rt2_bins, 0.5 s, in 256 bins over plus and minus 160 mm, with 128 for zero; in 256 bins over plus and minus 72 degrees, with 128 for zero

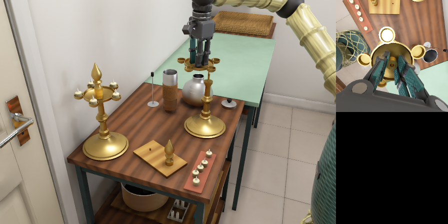R 642 -191 299, 0 -1 -100, 73 -68 1, 23. Camera 411 822 727, 27 -80 -53, -95 -33 0

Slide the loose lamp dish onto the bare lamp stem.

0 105 117 121 128 128 128 225
